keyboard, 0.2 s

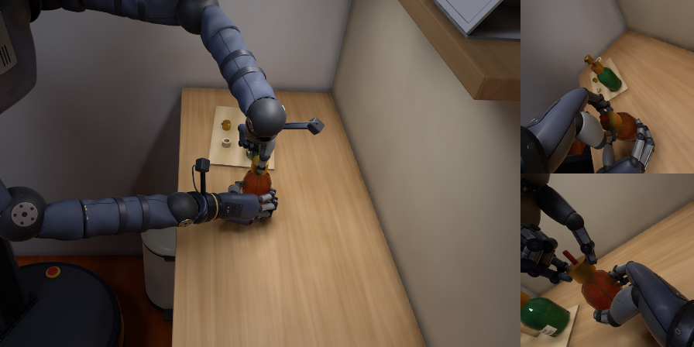R 77 805 875, 34 34 88, 93 0 -36, 59, tips 15 10 124, 21 82 125, 4 84 125, -12 84 121, -28 80 110. L 76 717 873, 0 100 0, 6 0 -100, 32, tips 15 -23 124, 24 -70 126, 6 -70 125, -10 -42 56, -22 -41 51. Base. Camera 865, 7 65 76, 99 -11 0

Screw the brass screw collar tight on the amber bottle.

R> x15 L> e24 x15 ring 0 -2 0
